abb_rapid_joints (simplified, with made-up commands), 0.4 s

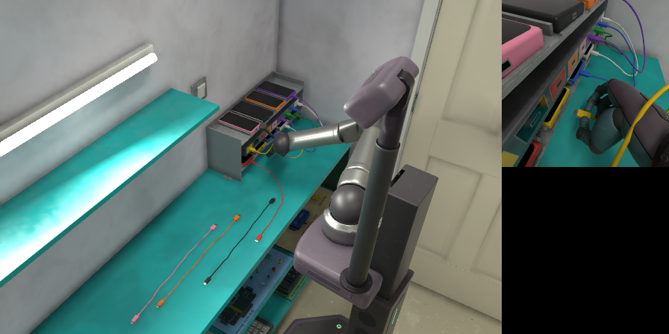R joints 73 82 64 93 45 -56 -41, 586 -349 858, 49 5 -87, 10 -100 -1, 1, tips 18 36 106, 18 59 108, 6 45 62, -10 43 55, -22 42 51. Torso joints 725. Base. Camera -342 1022 2165, 46 -61 -64, -79 -61 1
MoveAbsJ [73.4,81.9,63.6,93.0,44.7,-55.9,-41.4], v10, fine, tool0;
g_MoveTo 1.5;
Set_thumb [17.8,35.7,105.9];
Set_index [18.2,59.2,107.6];
Set_middle [6.5,45.1,62.4];
Set_ring [-9.7,43.4,55.5];
Set_little [-22.0,42.1,50.8];
Set_torso [725.0];
Set_base [0.0,0.0,0.0];

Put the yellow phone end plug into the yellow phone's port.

MoveAbsJ [68.4,81.6,63.6,88.2,49.4,-59.6,-43.2], v50, fine, tool0;
g_MoveTo 0.0;
Set_thumb [18.1,41.5,103.6];
Set_index [19.3,53.6,104.7];
Set_middle [6.5,44.4,63.1];
Set_ring [-9.8,43.7,55.3];
Set_little [-21.3,41.3,51.4];
Set_base [0.2,0.0,0.0];
